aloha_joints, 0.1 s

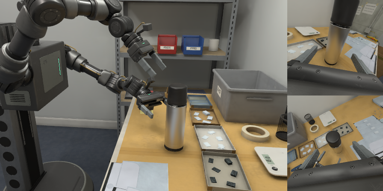R joints 140 21 -122 94 -72 0 -6, 659 -252 1066, 67 -22 -71, -30 -95 1, 108. L joints 62 -3 -58 74 -20 -27 -125, 685 -204 875, 60 -77 -21, -79 -62 0, 110. Torso joints 531. Camera 671 -1083 1275, -7 93 -35, 100 8 2
[1.074, -0.047, -1.005, 1.295, -0.351, -0.473, -2.177, 1.00, 2.439, 0.360, -2.134, 1.636, -1.252, -0.001, -0.097, 0.98, 0.531]

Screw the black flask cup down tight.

[1.057, 0.012, -0.987, 1.420, -0.396, -0.526, -2.133, 1.00, 2.452, 0.375, -2.128, 1.658, -1.247, 0.000, -0.106, 0.98, 0.530]
